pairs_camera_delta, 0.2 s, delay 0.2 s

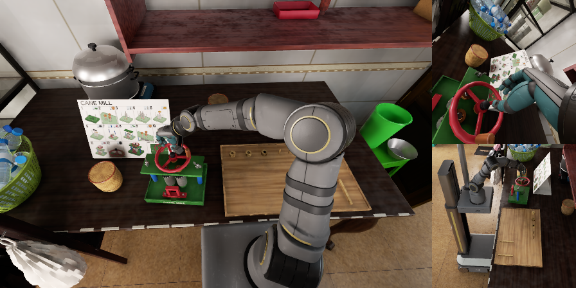R -173 5 683, -8 58 81, -89 -40 20, 24, tips 13 21 104, 18 58 105, 3 58 105. Base. Camera 1543, 0 -61 -79

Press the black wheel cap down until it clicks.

position x=-56 y=+10 z=-68 grip=+51 thumb thumb_x=+0 thumb_y=-27 thumb_z=+0 index index_x=+0 index_y=+27 index_z=+0 middle middle_x=+0 middle_y=+27 middle_z=+0 | base forward=+0 left=+0 turn_left=+0.0
